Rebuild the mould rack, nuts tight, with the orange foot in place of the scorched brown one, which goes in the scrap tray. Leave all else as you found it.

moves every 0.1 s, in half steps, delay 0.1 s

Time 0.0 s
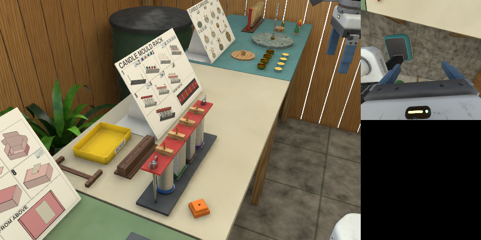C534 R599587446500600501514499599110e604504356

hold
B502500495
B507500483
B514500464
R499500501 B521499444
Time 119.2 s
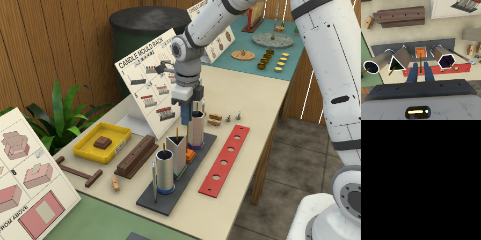C534 R503638451500600500542500591020e547520395

hold
R500472504
R503444514500500500536
R507440535
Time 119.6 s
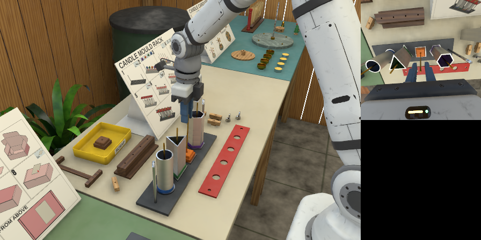C534 R503632452500600500542500591020e549519393

R508456558
R510482580
R513504594
R516520598
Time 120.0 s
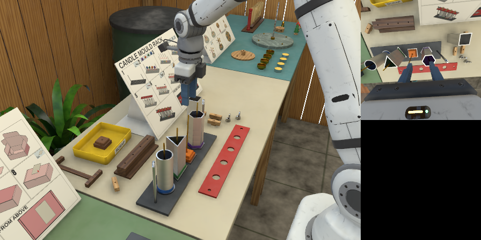C534 R506627468500600499542501591054e549523401

R514532597
R513536594
R514538592
R514540592
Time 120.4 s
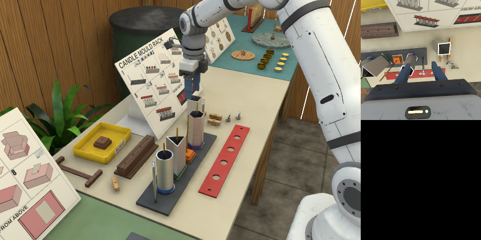C534 R509635489500600499542501591056e548536416

R512542590
R510542569
R508538544
R502522520
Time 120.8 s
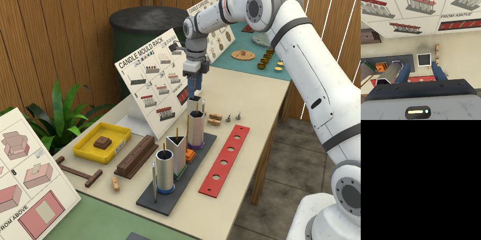C534 R511643504500600499542501591056e547550427

hold
hold
hold
hold
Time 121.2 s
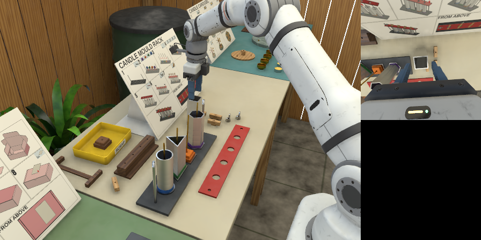C534 R511644505500600500542500591056e547550427

R500518500
R500536500
R499540502
R499532502
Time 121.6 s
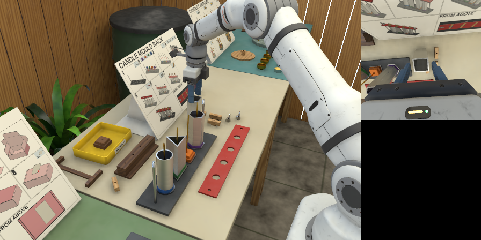C534 R511650505500600500542500591056e546553429

R500522500
R500510500
hold
R500500500500498500460
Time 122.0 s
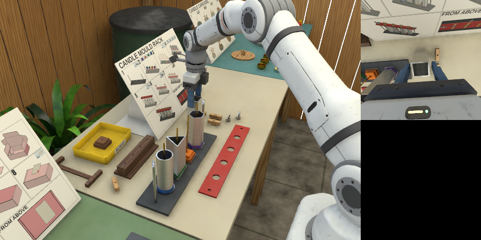C534 R511653505500600500542500591056e546555429

R500500500500498500460
R500500500500500500460
R501500498500500500460
R501500498500500500490
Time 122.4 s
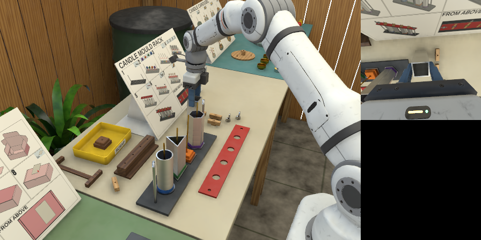C534 R511653505500600500541500591042e546554429

R500500500500500500490
R500500500500500500490
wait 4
R500474500
R500448500
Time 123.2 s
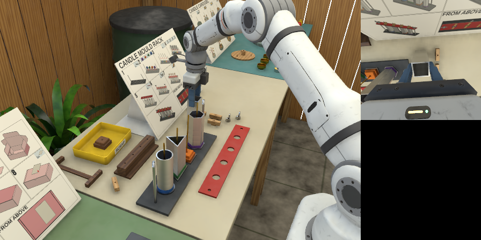C534 R511652505500600500541500591041e546554429

R500436500
R500446500
R499468502
hold
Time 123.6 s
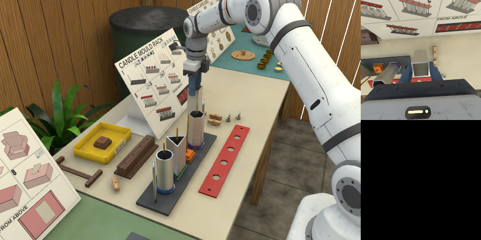C534 R511641505500600500541500591041e547549426

hold
R499470497
R499438493
R498414484
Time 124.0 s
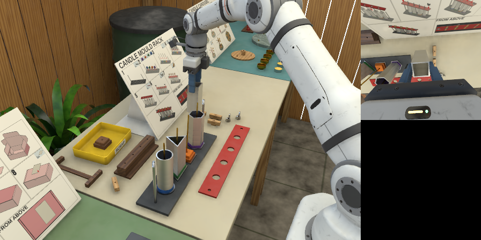C534 R511634505500600500541500591041e548546425

R498410473
R494412458
R492418442
R491430429
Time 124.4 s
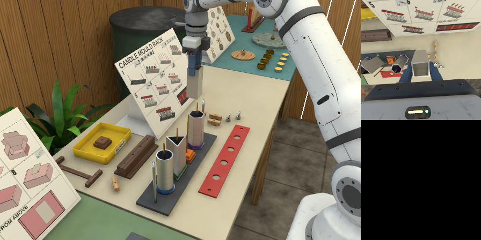C534 R509616496500600500541500591041e550534415

R490442420
R489454411
R487464406
R486474403
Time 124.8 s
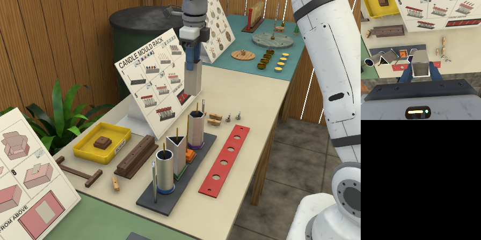C534 R507605477500600500541500591041e552521400

R486484403
R488492404500502500500
R488496408
R490508431
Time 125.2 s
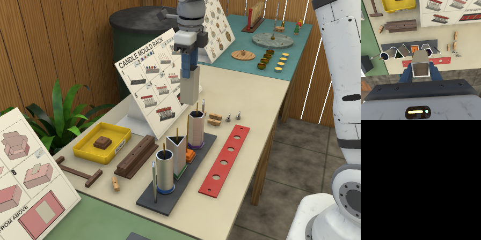C534 R504603456500600501542499591041e556513386

R494518458
R498514484
R500504496
hold
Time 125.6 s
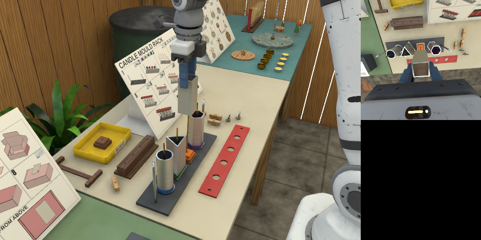C534 R503606451500600500542500591041e556512383

hold
R500530500
R500564500
R500588500
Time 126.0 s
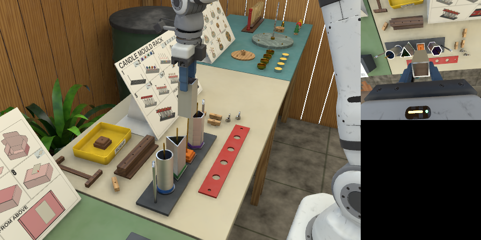C534 R503613451500600500542500591041e554513385

R500598500
R501602498
R501600498
R500586500
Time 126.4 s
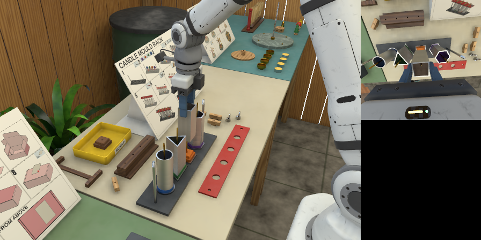C534 R503635451500600500542500591041e548519393

R500568500
R503548499
R503532499
R500516500
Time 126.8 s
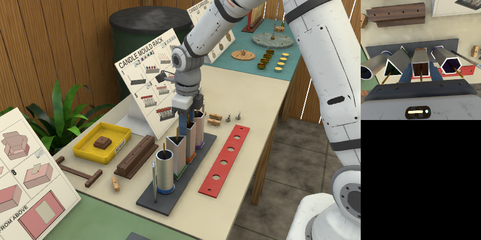C534 R503647451500600500542500591041e544523398

hold
hold
R500502500500500500515
R500502500500500500511
hold
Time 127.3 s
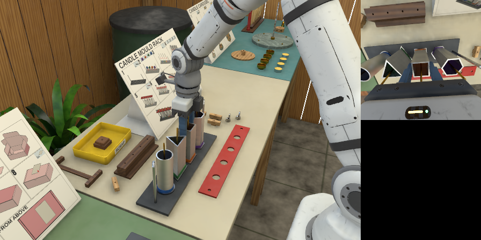C534 R503647451500600500542500591041e544524398

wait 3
R500500500
hold
hold
R502470501500502500500
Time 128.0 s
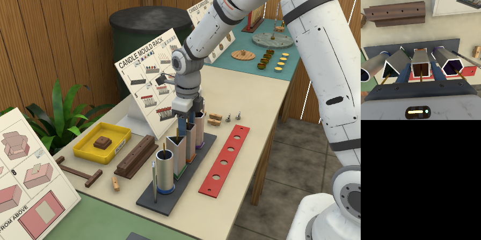C534 R503647451500600500542500591052e544524398

R506438500500506500500
R517418501500522500500
R531418504500538500520
R542440509500554500500
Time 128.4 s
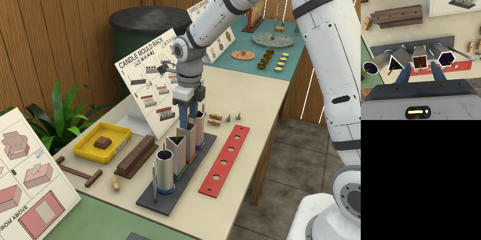C534 R506634451500600500552500585052e551517392

R551466508500566500500
R553492507500572500500
R554508510500572500500
R554520510500572500500
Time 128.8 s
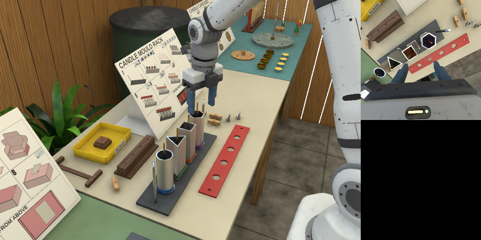C534 R517628453500600500587500550072e557514390

R554530510500572500500
R555544508499572497500
R553558507501572498500
R546576508500564500500
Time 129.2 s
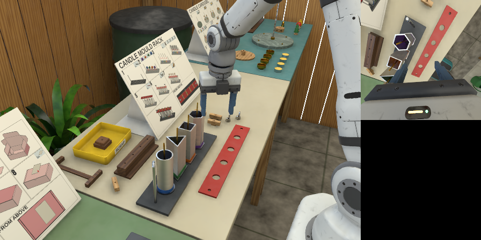C534 R529636455500600500600500498072e560516394

R541590506500552500500
R530598506500538500500
R519598501501526498500
R509582499501514498500
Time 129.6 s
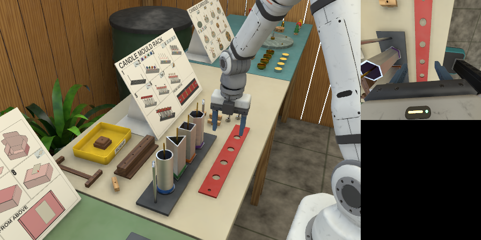C534 R536656456500600499593500462072e558524407

R504562500
R502532501502500501500
R500510500
hold
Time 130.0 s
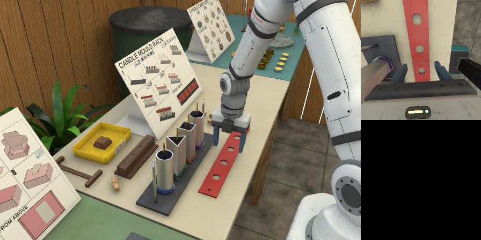C534 R537667456500600500591500459072e556529412

hold
R500516500
R500532500
R500538500
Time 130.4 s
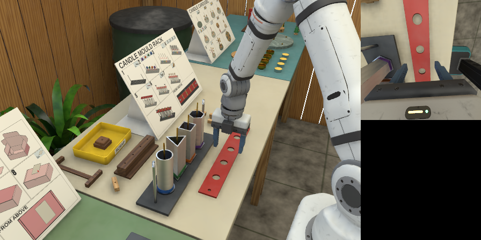C534 R537669456500600500591500459072e555531414

R500532500
R501520498
R500510500
hold
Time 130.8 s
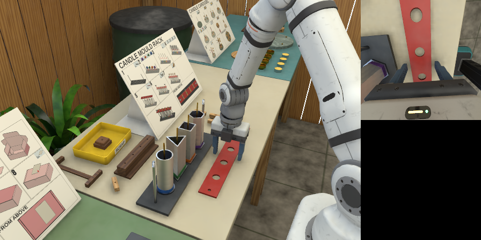C534 R537675456500600500591500459072e554534417

hold
R500498500500500500460
R500500500500500500460
R500500500500500500460
R500500500500500500460
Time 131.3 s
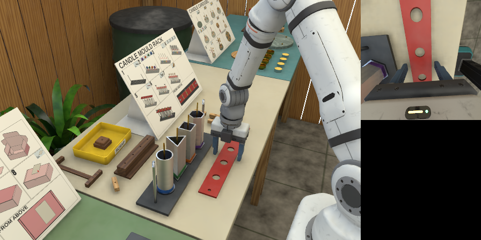C534 R537675456500600500591500459062e554534417

R500500500500500500460
R500500500500500500490
R500500500500500500490
R500500500500500500490
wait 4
R500472500
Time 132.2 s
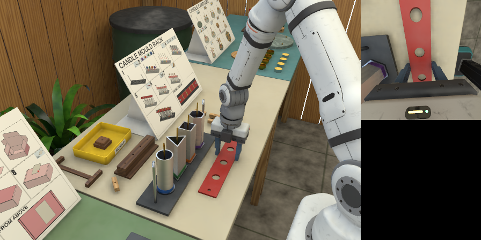C534 R537675456500600500591500459056e554534417

R502446501
R502438501
R501446498
R500468500
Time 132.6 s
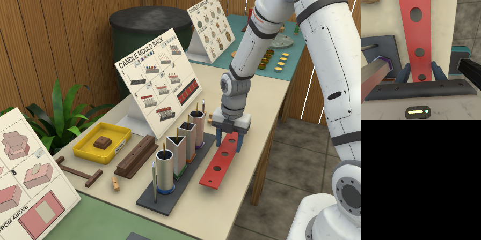C534 R537664456500600500591500459056e557527410

R500488500
hold
hold
R496466498
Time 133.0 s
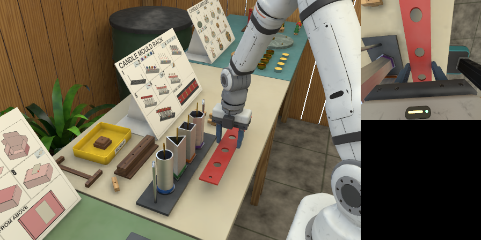C534 R537663456500600500591500459056e557526409

R493432497
R485410494
R474404489
R457406484
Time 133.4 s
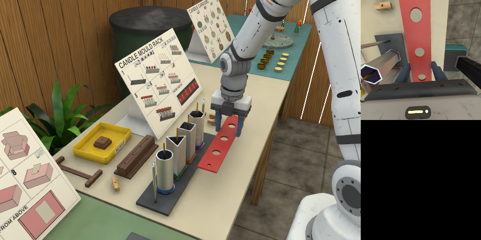C534 R534646455500600500591500459056e560518398

R444414479
R430426475
R421438471
R411450469
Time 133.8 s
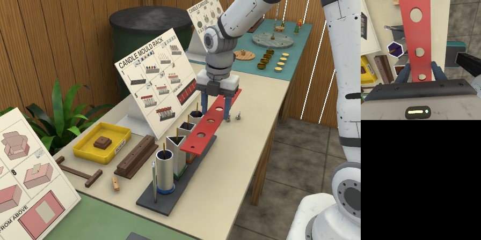C534 R522631450500600500591500459056e559514390

R409462469
R419480471
R435500475
R459524485
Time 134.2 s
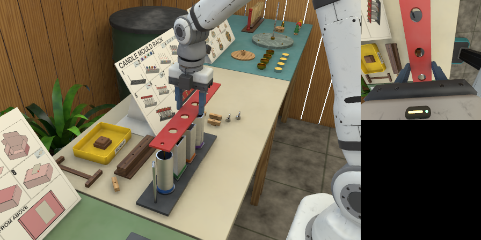C534 R502625443500600500591500459056e552514385

R481542494
R494542498
R499530497500502500500
R501514498
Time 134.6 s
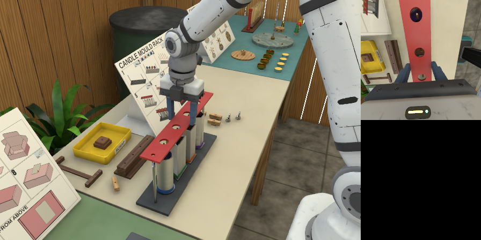C534 R499633442500600500591500458056e548517388

R502504501
hold
hold
R501502498
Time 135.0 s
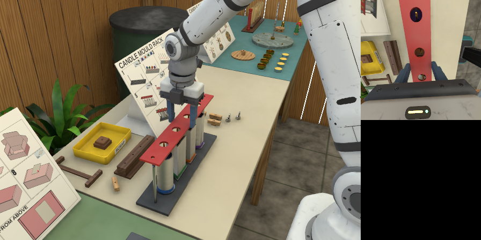C534 R499634442500600500591500458056e547517388

R501506498
R500510500499498502500
R500512500
R498510499500500500500
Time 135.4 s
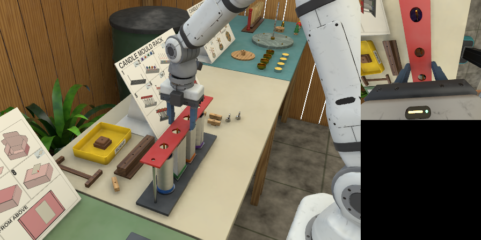C534 R499636442500600500591500459056e547518389

R494504498
R494500498
hold
hold
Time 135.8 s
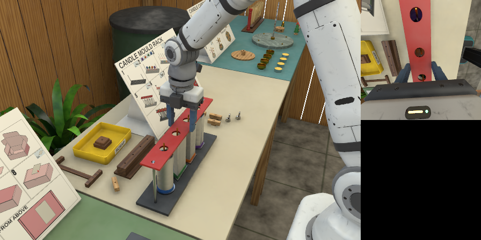C534 R499637442500600500591500459056e546518390

R500502500
R502508501
R502518501
R503522499
R501514498
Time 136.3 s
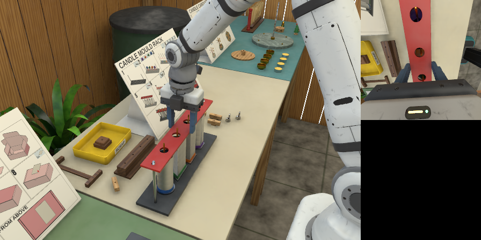C534 R499640442500600500591500459056e545519391

R500502500
hold
hold
R500502500500500500514
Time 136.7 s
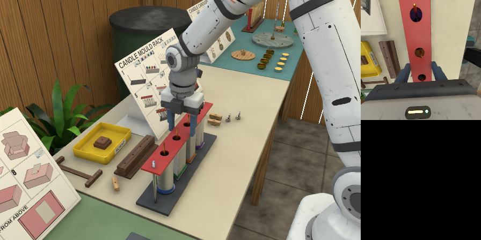C534 R499641442500600500591500459056e545519391

R500502500500500500511
hold
hold
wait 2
R505468504500496500500
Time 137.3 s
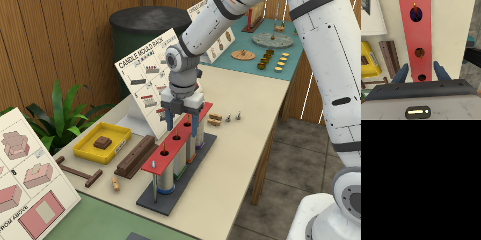C534 R499642442500600500591500459067e545520392

R512438514500492500500
R526428532500480500500
R540438554500466500486
R552460572498456499500
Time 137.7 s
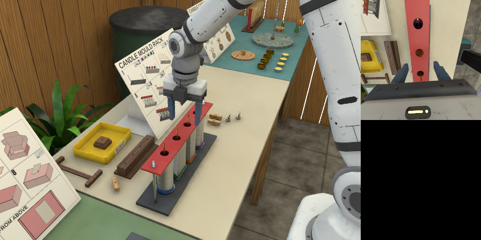C534 R503630447500600500595500469067e551516389

R561482582500450500500
R564500585500448500500
R564508585500448500500
R564512585500446500500
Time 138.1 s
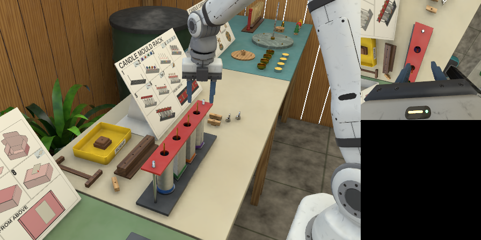C534 R517626465500600499600500506053e556519398

R564516585500446500500
R564518585501448498500
R563520583503448499500
R563526583502448501500
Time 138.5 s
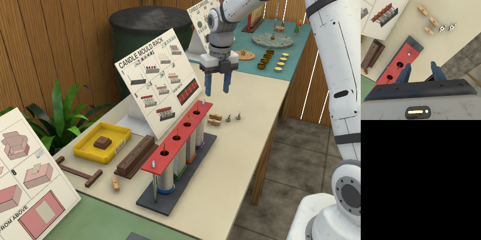C534 R531630483500600499589500545053e560526410

R561532582500448500500
R558542578500450500500
R555550575502454501500
R552562567502458501500
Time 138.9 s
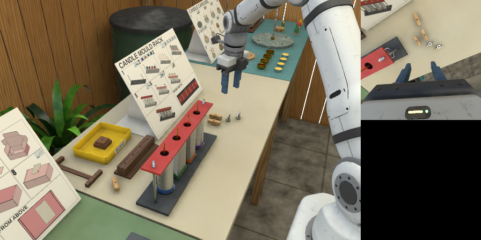C534 R544638501500600499566501575053e565537423

R544574560502462501500
R535588547503470499500
R525594534503480499500
R514584519500488500500
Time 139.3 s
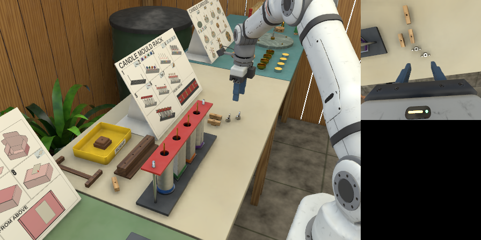C534 R553655512500600500545500589053e568552434

R506566507
R502536501
R500512500
hold
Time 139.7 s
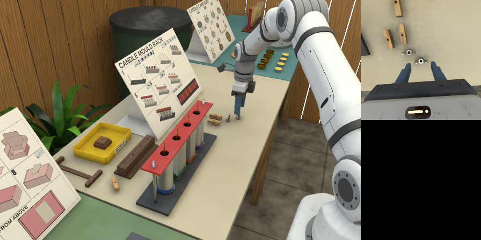C534 R555666514500600500542501591053e568557437

hold
R498516499
R498532499
R500538500
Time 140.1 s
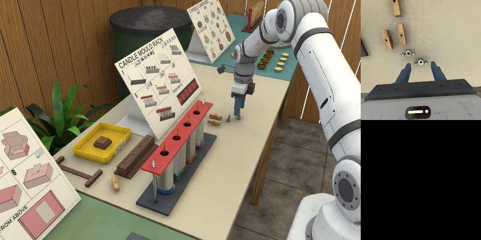C534 R555670514500600500542500591053e568559438

R500530500
R501518498
R500510500
hold
